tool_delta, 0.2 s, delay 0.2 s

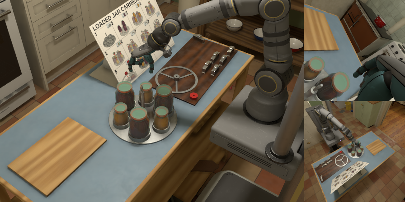R -38 802 1008, 0 100 0, -99 0 11, 40, tips 12 3 104, 13 75 106, 5 36 62. Base. Camera 1816, 0 69 73, 100 0 0

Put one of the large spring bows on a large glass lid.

R406418485500500500499t500501500i500500500m500500500
